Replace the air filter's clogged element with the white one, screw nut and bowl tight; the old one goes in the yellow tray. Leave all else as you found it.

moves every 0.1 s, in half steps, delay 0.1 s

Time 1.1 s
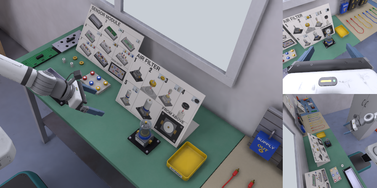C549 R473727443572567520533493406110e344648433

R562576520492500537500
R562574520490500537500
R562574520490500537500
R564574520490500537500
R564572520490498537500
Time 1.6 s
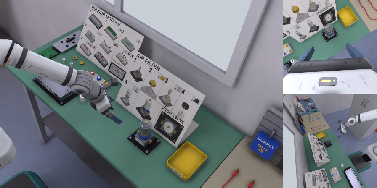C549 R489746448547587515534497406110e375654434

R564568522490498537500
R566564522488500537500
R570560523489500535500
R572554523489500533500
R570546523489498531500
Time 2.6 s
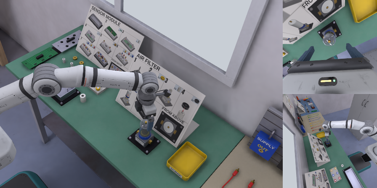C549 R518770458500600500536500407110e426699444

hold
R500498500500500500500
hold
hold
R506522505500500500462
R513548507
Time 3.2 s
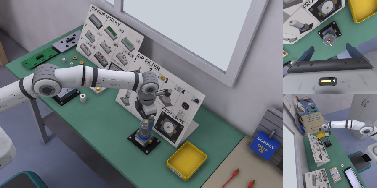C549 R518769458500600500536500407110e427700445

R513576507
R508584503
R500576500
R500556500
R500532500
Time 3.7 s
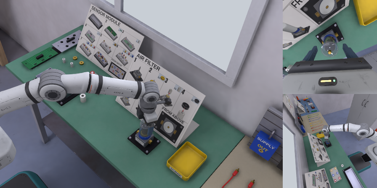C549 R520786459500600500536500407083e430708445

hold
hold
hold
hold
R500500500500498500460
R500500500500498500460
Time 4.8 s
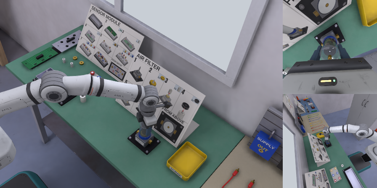C549 R520790459500600500536500407055e431709446

R500498500500432500490
R500498500500394500500
R500498498502378500500
R500498498502378500500
R500498498502378500500
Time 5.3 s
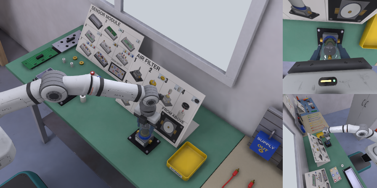C549 R520790459500600499588500453055e431709446

R500498498502380500500
R500498498504380500500
R500498498504380500500
R502498498504378500500
R502498498502378500500
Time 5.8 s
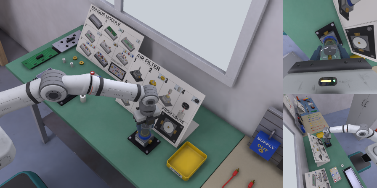C549 R520790459501600499585500552055e431708446

R502500498502378502500
R502500498502380502500
R502500500502380502500
R502500500502380502500
R502500500502378502500
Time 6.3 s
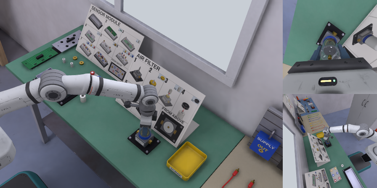C549 R520790459501600499498501600055e431708446

R502500500502378502500
R502500500502380502500
R502500500502380502500
R502500500502380502500
R502500502502378502500
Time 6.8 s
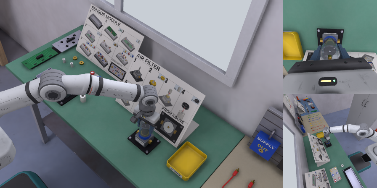C549 R520790459501600499413502549055e430708446

R502500502502378502500
R500500502502378502500
R500500502502380502500
R500500502502380502500
R500500502500380502500
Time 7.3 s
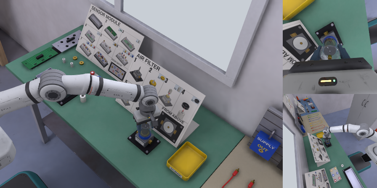C549 R520790459502600500414501449055e430707446

R500500500500378502500
R500500500500378502500
R500500500500404502500
R500500500500448502500
hold
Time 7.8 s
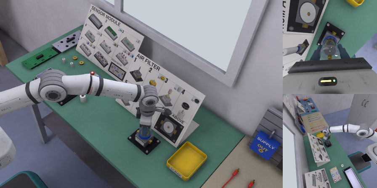C549 R520790459501600500489500401055e431708446

hold
hold
R500500500500502502510
R500500500500502502508
hold
hold
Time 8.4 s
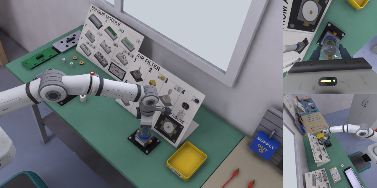C549 R520789459501600500492500400064e431708446

R498498500500524502500
R498500500500568502500
R500500500498606500500
R500500498498620500500
R500498500498620500500
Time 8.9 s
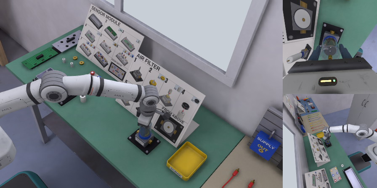C549 R520790459500600500454500411063e431709446

R500500500500620500500
R500500500498622500500
R498498500498622500500
R498498500500620502500
R500500500500620500500
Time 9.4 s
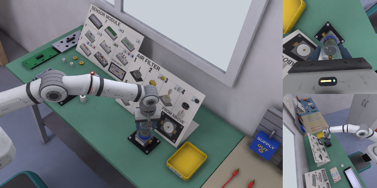C549 R520790459500600499400500495063e431708446

R500500498500622500500
R500500500498622500500
R500498500498620502500
R500500500500620502500
R500500500500620500500
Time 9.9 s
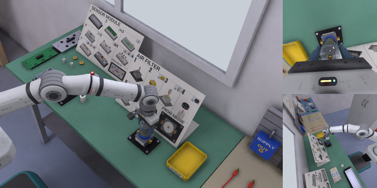C549 R520790459500600500445500584063e431709446

R498500500498622500500
R500498500498620500500
R500500500500620500500
R500500500500620500500
R498500500500622500500
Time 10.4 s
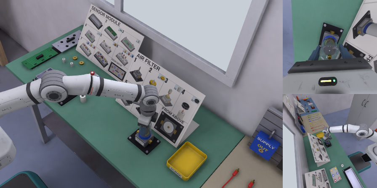C549 R520790459500600500544500590063e431709446

R500500500498622500500
R500498500498620500500
R500498500500620500500
R500500500500620500500
R500500498500622500500
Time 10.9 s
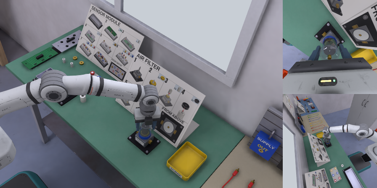C549 R520790459500600500600500507063e431708446

R500500500498622502500
R500498500498620500500
R500500500498620500500
R498500500500596500500
R500500500500552500500
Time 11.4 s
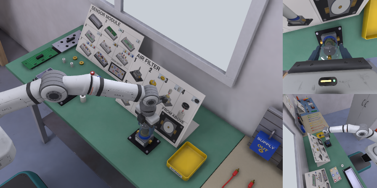C549 R520790459500600500557500418063e431709446

hold
hold
hold
R498500500500500500460
R498500500500500500460
R500498500500500500460
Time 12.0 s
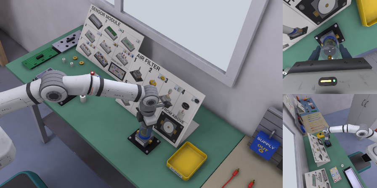C549 R520790459500600500536500407063e431709446

hold
R500498500500500500460
R500498500500500500490
R500498500500476500490
R500498500502432500490
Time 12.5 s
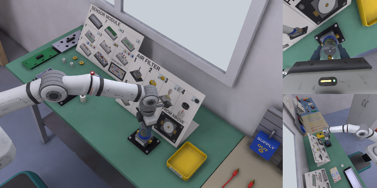C549 R520790459500600500536500407055e431709446

R500498500502394500500
R500498500502380500500
R500498500502380500500
R500498500502380500500
R500498500504378500500
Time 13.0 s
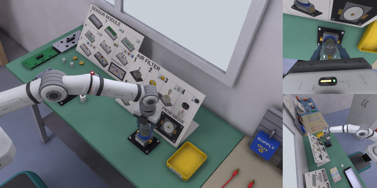C549 R520790459500600499593499462055e431708446

R500498500504378500500
R500498500504380502500
R500498500502380502500
R500498500502380502500
R500498500502378502500
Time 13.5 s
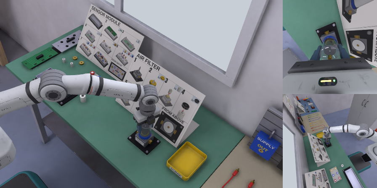C549 R520790459501600499580500561055e431708446

R502498500502378502500
R502498500502378502500
R502498500502380502500
R502498500502380502500
R502498500502380502500
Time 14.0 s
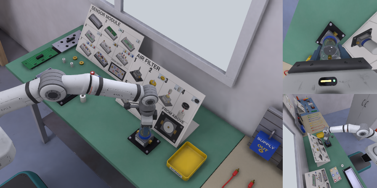C549 R520789459501600499488501599055e430708446

R500498500502378502500
R500498500502378502500
R500500500502380502500
R500500500500380502500
R500500500500380502500
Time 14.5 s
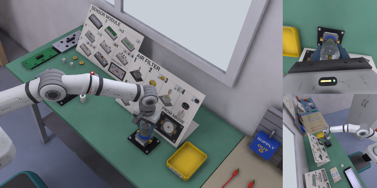C549 R520789459501600500408501539055e430707446

R500500500500378502500
R500500500500378502500
R500500500500380502500
R500500500500380502500
R500500500500380502500
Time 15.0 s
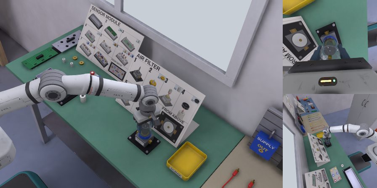C549 R520789459501600500419501441055e431708446

R500500500500378502500
R500500500500404502500
R500500500500448502500
hold
hold
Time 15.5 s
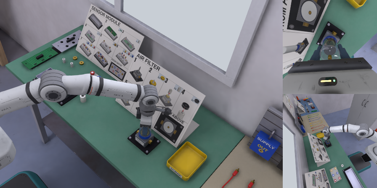C549 R520789459501600500491500400055e431708446

hold
R500500500500500502510
R500500500500500502508
hold
hold
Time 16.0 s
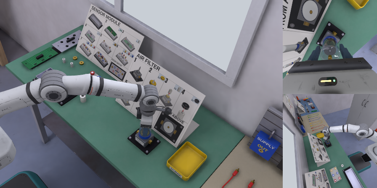C549 R520789459500600500492500400065e431708446

R498500500500526500500
R500500500500570500500
R500498500498606500500
R500498498498620500500
R500498500498622500500
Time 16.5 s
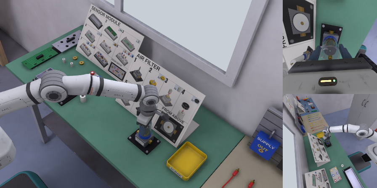C549 R520789459500600500445500417063e431709446

R500500500500622500500
R500500500500596500500
R498500500500552500500
hold
hold
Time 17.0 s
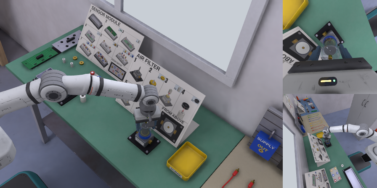C549 R520789459501600500403501477063e431708446

hold
R500500500500500502460
R500500500500500500460
R500500500500500500460
R502500500500500500460
R502500500500494500490
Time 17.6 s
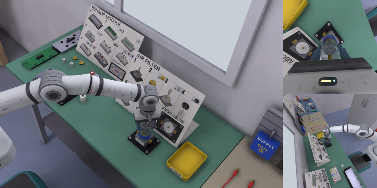C549 R520789459500600500403500477056e431708446

R502498498500472500490
R502498498500446500490
R502498498500430500500
R502496498500426500500
R502496498502426500500
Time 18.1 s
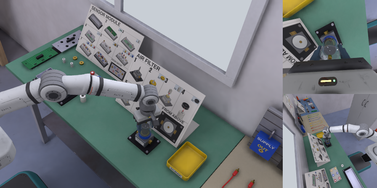C549 R520789459500600500414500449055e431708446

R502494498502426500500
R502494498502426500500
R502494498502426500500
R502492498502426500500
R502492498502432500500
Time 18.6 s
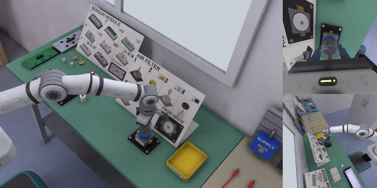C549 R520789459500600499460500408055e431708446

R500498500500456500500
R500498500500480500500
hold
R500500500
hold
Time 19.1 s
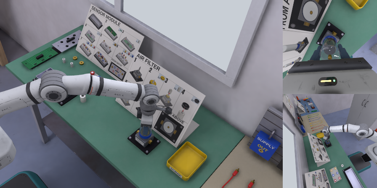C549 R521788459500600500492500400055e431708445

R498486500
R498462500
R500432500500508500500
R500408500500520500500
R500394500500532500500
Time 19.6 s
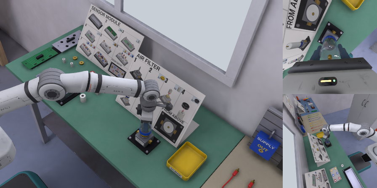C549 R520779459500600500489500401055e430706445

R498386500500538500500
R485400511500542500500
R463428533500542502500
R436464556498542502500
R419494571498542500500
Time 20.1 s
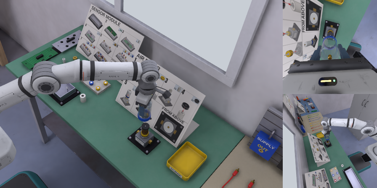C549 R516757463500600500456500410055e425698446

R415522572500542500500
R417544569500542500500
R432570558500542502500
R454592540500542502500
R476608522500542500500
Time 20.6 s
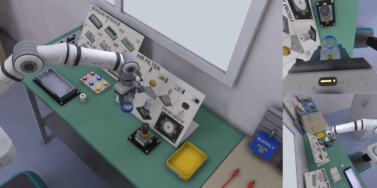C549 R497767479500600500427500432055e412681453

R491612507500542500500
R496598502500542500500
R500576500500542500500
R500546498500534500500
R500520498500518500500
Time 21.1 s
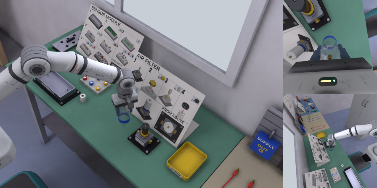C549 R495790481500600500407500462055e416687456

hold
R500498500
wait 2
R498520500500516500500
R498540500500532500500
R498550500500542500500
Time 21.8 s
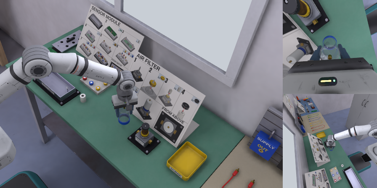C549 R495793481500600500405500470055e417689456

R500542500500542500500
R500530500498542500500
R500520500498540500500
R500510500500526500500
hold
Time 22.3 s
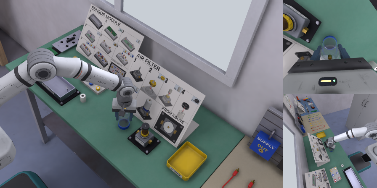C549 R495803481500600499400500505055e420694457

hold
hold
hold
R500500500500500500513
hold
hold
